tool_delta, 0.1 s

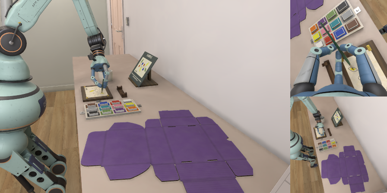R -207 334 1057, 19 76 -62, -66 57 50, 10, tips 0 -13 146, 10 6 145, -12 7 147. Base. Camera 418, 0 35 94, 100 0 0

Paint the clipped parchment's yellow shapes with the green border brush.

R505504499500500500490t500501499i496498498m502501499 B500500500
